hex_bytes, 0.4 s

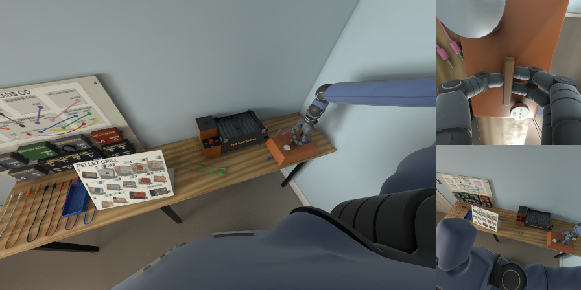R 534 775 646, 0 100 -1, 30 -1 -95, 9, tips 0 -17 159, 15 15 160, -15 15 161. Base. Head -14 52. Camera 846, 0 79 62, 100 1 0

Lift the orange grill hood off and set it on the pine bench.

7FD80588A800800800FFF800800800800800800800800800800800800800800
